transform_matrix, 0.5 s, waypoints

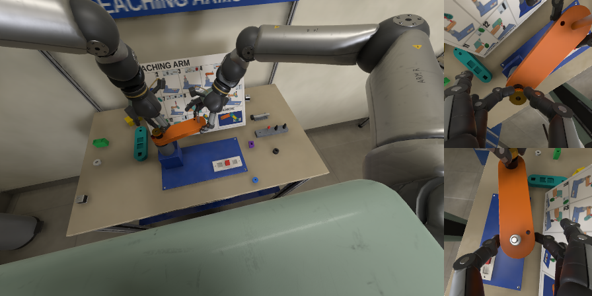R 520 -17 1016, -12 57 -81, 98 21 0, 51, tips 0 -36 145, 23 78 145, 0 33 147, -23 78 145. L 496 122 1059, 1 -1 -100, -68 -73 0, 14, tips 0 18 143, 23 -82 144, 0 -13 144, -23 -78 145. Base. Camera 127 -18 1486, 49 -11 -87, -22 -98 0
right matrix: -0.172 0.978 -0.121 0.520 0.796 0.211 0.567 -0.017 0.580 0.001 -0.815 1.016; gripper: 0.051; thumb: 0.000 -0.036 0.145; index: 0.023 0.078 0.145; middle: 0.000 0.033 0.147; ring: -0.023 0.078 0.145
left matrix: 0.730 -0.683 0.014 0.496 -0.683 -0.730 -0.014 0.122 0.020 0.001 -1.000 1.059; gripper: 0.014; thumb: 0.000 0.018 0.143; index: 0.023 -0.082 0.144; middle: 0.000 -0.013 0.144; ring: -0.023 -0.078 0.145
base: 0.000 0.000 0.000

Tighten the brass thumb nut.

right matrix: -0.171 0.978 -0.118 0.518 0.801 0.208 0.561 -0.018 0.574 0.001 -0.819 1.015; gripper: 0.035; thumb: 0.000 -0.024 0.143; middle: 0.000 0.016 0.143
left matrix: 0.663 -0.748 -0.003 0.486 -0.748 -0.663 -0.002 0.129 0.000 0.004 -1.000 1.059; gripper: 0.006; thumb: 0.000 0.016 0.142; index: 0.023 -0.081 0.144; middle: 0.000 -0.010 0.142; ring: -0.023 -0.078 0.146
base: 0.000 0.000 0.001
